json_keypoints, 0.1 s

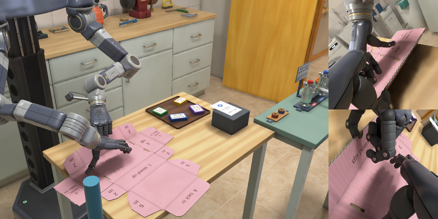R 586 -151 18, 5 0 -100, 1 100 0, 96, tips 15 -36 107, 21 130 107, 4 129 109, -13 131 105, -30 124 84. L 499 -112 43, 20 -21 -96, -79 55 -28, 21, tips 16 -22 106, 17 -72 107, 6 -44 75, -10 -40 66, -21 -39 59. Base. Camera 1304 -756 741, -53 70 -48, 79 61 1
{"right": {"points": [579.7, -151.0, 137.4, 585.0, -209.2, 17.6, 586.5, -93.2, 17.5], "thumb": [15.3, -36.0, 106.5], "index": [21.4, 130.3, 107.2], "middle": [4.1, 128.5, 109.4], "ring": [-12.7, 130.7, 104.7], "little": [-30.4, 124.2, 84.5]}, "left": {"points": [474.7, -86.9, 157.5, 482.6, -100.4, 36.8, 514.9, -122.7, 48.3], "thumb": [15.7, -22.2, 105.9], "index": [16.6, -72.3, 107.3], "middle": [5.8, -43.9, 74.6], "ring": [-9.9, -40.2, 66.2], "little": [-21.2, -39.4, 59.2]}, "base": [0.0, 0.0, 0.000]}

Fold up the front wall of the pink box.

{"right": {"points": [583.7, -153.5, 125.7, 592.0, -213.1, 6.8, 593.0, -97.1, 5.3], "thumb": [15.9, -35.8, 106.3], "index": [21.5, 130.2, 107.2], "middle": [4.1, 129.8, 108.8], "ring": [-12.6, 130.6, 104.7], "little": [-30.8, 124.8, 83.1]}, "left": {"points": [475.1, -87.0, 156.9, 482.0, -100.1, 36.0, 515.7, -123.3, 47.9], "thumb": [16.6, -21.2, 105.8], "index": [16.7, -73.0, 107.3], "middle": [6.0, -43.9, 74.7], "ring": [-10.2, -40.3, 66.7], "little": [-21.0, -39.5, 59.1]}, "base": [0.1, 0.1, 0.000]}
